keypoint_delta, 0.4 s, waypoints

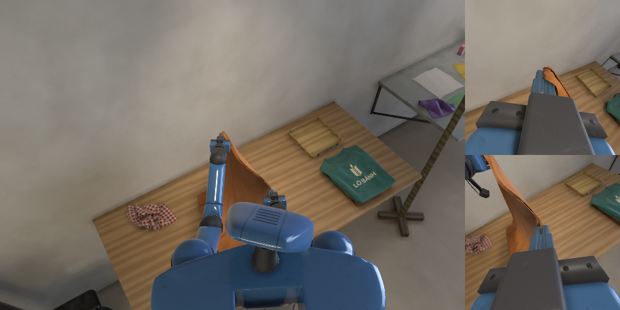R 126 1466 995, -7 50 86, 100 0 9, 3. L -101 1469 1351, 5 32 95, 100 0 -5, 2. Base. Camera 2741, -2 77 64, 100 3 0

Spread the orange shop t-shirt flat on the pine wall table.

R500537499504500501495500500 L500536500495500501504500500 B500500500
